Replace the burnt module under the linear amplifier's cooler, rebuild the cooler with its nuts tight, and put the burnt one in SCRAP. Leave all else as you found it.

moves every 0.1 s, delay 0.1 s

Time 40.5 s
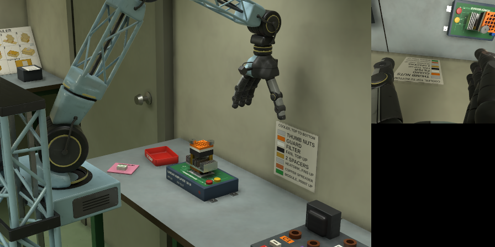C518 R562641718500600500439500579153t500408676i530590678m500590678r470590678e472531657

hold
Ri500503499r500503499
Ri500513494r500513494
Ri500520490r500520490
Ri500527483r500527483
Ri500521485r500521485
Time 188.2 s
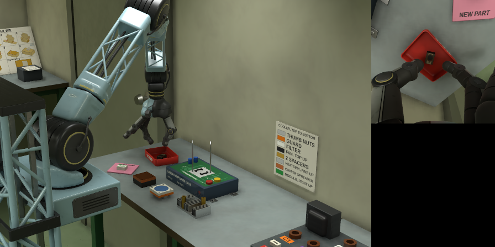C518 R471701801500600500404500526038t500468676i530624657m500529678r470624657e472559711

R471505477500458500500e511497488
R469506475500455500500
R468506473500453500500
R467506474500453500500
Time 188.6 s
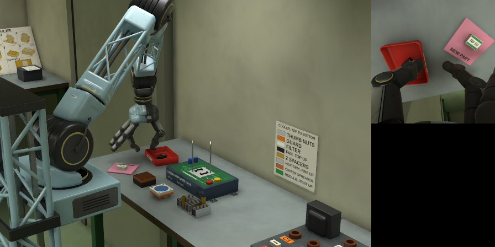C518 R459703792501600500405501468038t500468676i530624657m500529678r470624657e475557707

R469505475499454500500
R471505476499457500500
R475505480499464501500
R479504484499471501500
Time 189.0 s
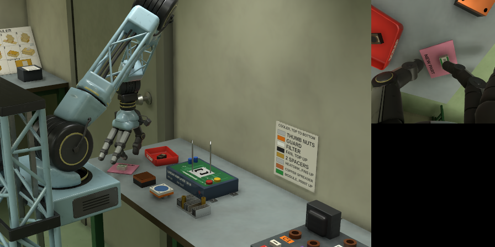C518 R445706781500600500451500413038t500468676i530624657m500529678r470624657e478557703

R486503488500479500500
R491502492500486500500
R496500496
R499500499
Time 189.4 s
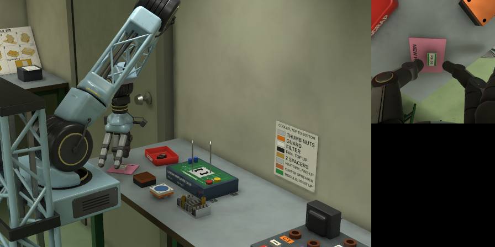C518 R440707777500600500473500404038t500468676i530624657m500529678r470624657e479557702

R500500500500500500500
hold
R500501500
R499506502
R498511504
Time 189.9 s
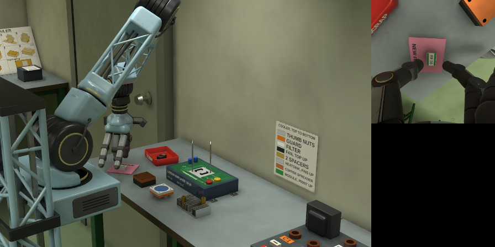C518 R440707777500600500473500404038t500468676i530624657m500529678r470624657e479557702

R498515504
R499517501t500502500m500498500
R500514500t500505500m500495500
R500508500500499500500t500509500m500491500
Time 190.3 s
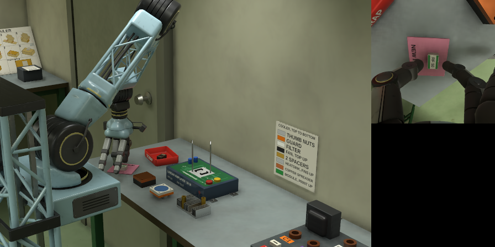C518 R440713778500600500473500404038t500468676i530624657m500529678r470624657e479561707

R500504500t500511500m500489500
Rt500502499m500497499
Rt500507497i500498502m500489496r500497503
Rt500513495i500494505m500480492r500493506
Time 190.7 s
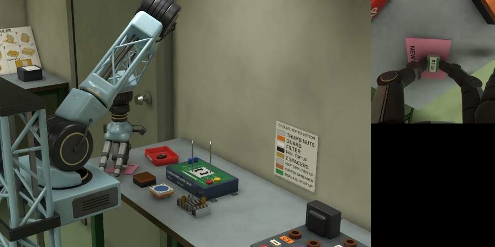C518 R439715778500600500473500404022t500476676i530624657m500521678r470624657e479562708

Rt500517494i500491508m500475490r500493506
Ri500492507r500492506
Ri500492506r500492506
Ri500493505r500492506
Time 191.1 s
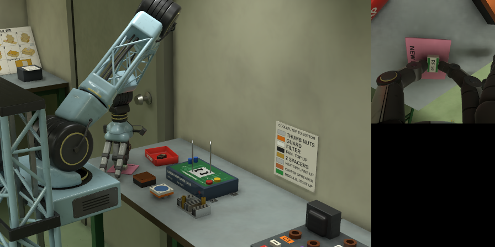C518 R439715778500600500473500404018t500478675i530616665m500519677r470615665e479562708

Ri500495503m500476490r500492505
Rr500493505
R500499500
R500494499i500504498r500496502
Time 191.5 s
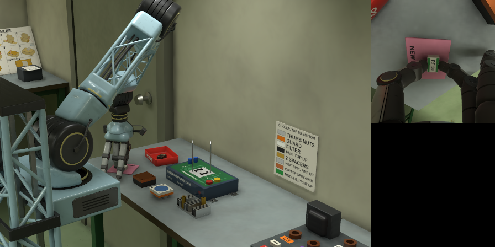C518 R439715778500600500473500404018t500478675i530604673m500519677r470607670e479562708

R500487499r500501499
R501479500r500502499
R502473500500502500500r500498501
R505472498500509501500i500499500r500497501
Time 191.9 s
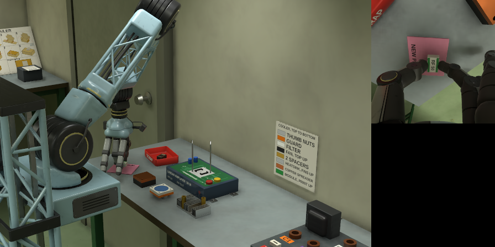C518 R440709778500600500473500404018t500478675i530607671m500519677r470607671e479558703

R511475494500517501500r500499500
R520481491500527500500i500498501r500498501
R526485488500537500500i500495503r500495502
R530486486499544500500
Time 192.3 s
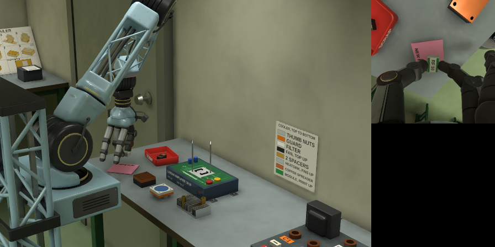C518 R446699775500600501444500417018t500478675i530605671m500519677r470603673e476549694

R533485485499547500500
R534484485500548500500r500496502
R534484484500549500500
R534484484500549500500
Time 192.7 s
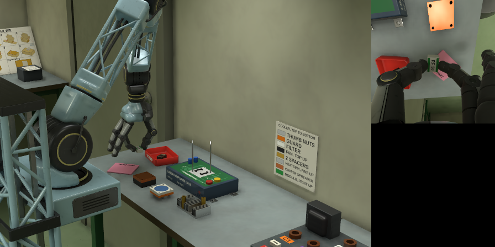C518 R460692769500600500403500475018t500478675i530601674m500519677r470597675e469540686

R533484485499549500500
R533484485499548500500
R534484485500548500500
R534484485500549500500
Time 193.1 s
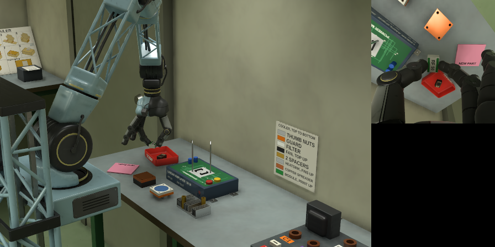C518 R473686763500600500408500540018t500478675i530601674m500519677r470595676e464535681

R534484485500549500500
R533484485499549500500
R533484484499548500500
R534484485500548499500
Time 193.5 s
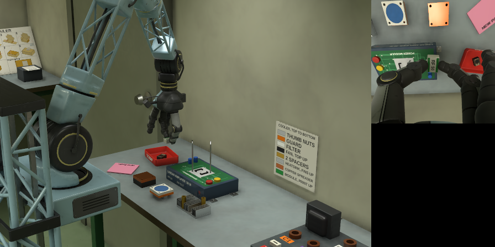C518 R488679756500600500460500592018t500478675i530601674m500519677r470595676e459531676

R534485485500549499500
R533485485500549500500
R532485485500547500500
R529486486500541500500
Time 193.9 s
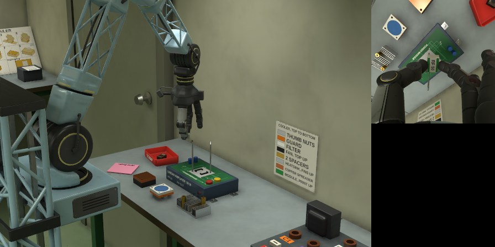C518 R505671749500600500542500591018t500478675i530601674m500519677r470595676e455528673

R524489489500535500500
R518494492499526500500
R512502494499518500500
R506515497500509499500
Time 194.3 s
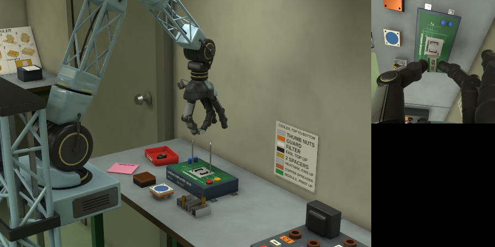C518 R514668744500600500579501561018t500478675i530601674m500519677r470595676e455528673

R502527499500503499500
R500536500
R500539501
R500538500
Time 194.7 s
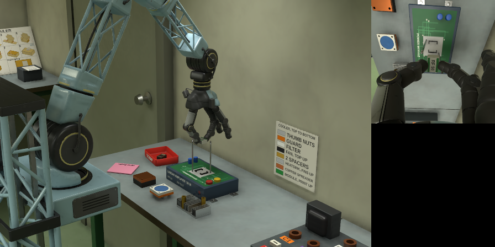C518 R515678744500600499582500557018t500478675i530601674m500519677r470595676e459531678

R500535500
R500528500
R500519499
R500509499
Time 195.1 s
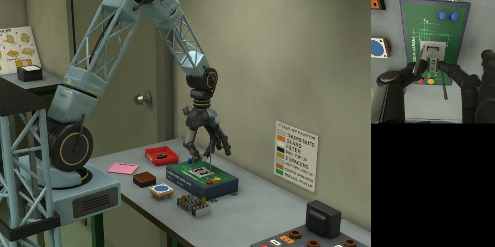C518 R515694744500600499582500557018t500478675i530601674m500519677r470595676e466538685

hold
hold
hold
R500500500
R500504500
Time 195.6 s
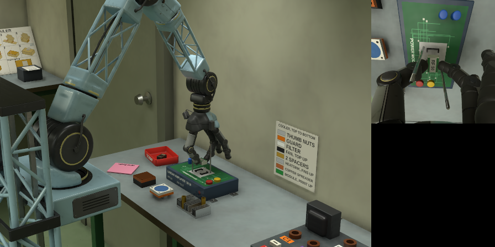C518 R515696744500600499582500557018t500478675i530601674m500519677r470595676e466538686

R499510499
R500514499
R500514500501500500500
R500512500
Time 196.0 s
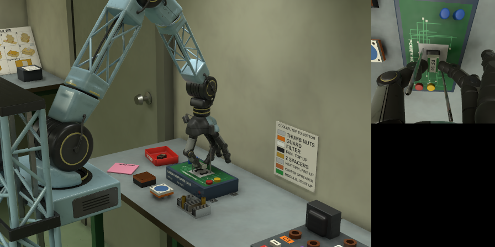C518 R515701744500600500582500557018t500478675i530601674m500519677r470595676e469541688

R500509500
R500506499
hold
hold
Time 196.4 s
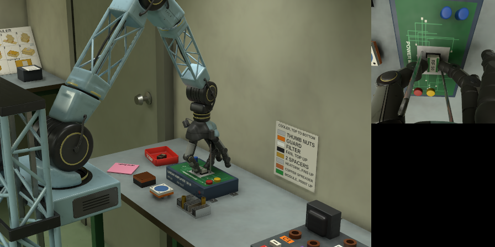C518 R515704744500600500582500557018t500478675i530601674m500519677r470595676e470542689

hold
R500501500t500508497m500487495
R500502500t500500501m500499500
Rt500499500m500501500
hold
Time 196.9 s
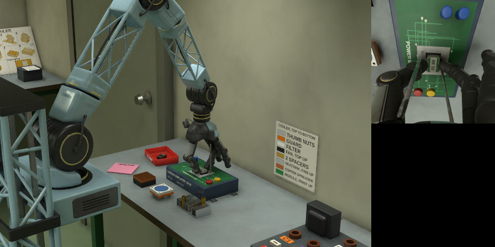C518 R515704744500600500582500557021t500477675i530601674m500521678r470595676e470542689

Rt500499500
Rt500498500m500500499
Rt500494500i500502499m500504499r500502499
Rt500491501i500512492m500507500r500515492
Rt500490501i500517488r500517491
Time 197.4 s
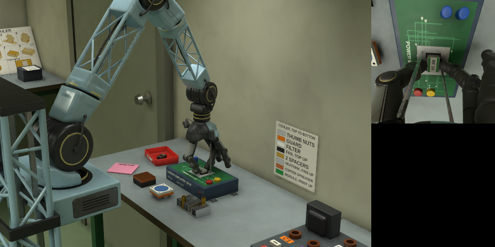C518 R515704744500600500582500557026t500475675i530603673m500524677r470596676e470542689

Rt500490501i500517488r500516490
R500500500t500492501i500512491r500514490
R499494500t500494501i500507494r500512490
R499487500t500496501r500509492
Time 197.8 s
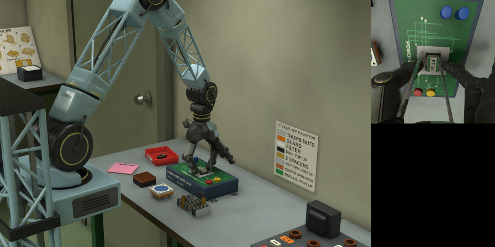C518 R515704744500600500582500557039t500466676i530622659m500528678r470617663e470542689

R500476499t500502500i500502498
R501468499t500505500i500504496r500503498e490486482
R500459500
R500454500
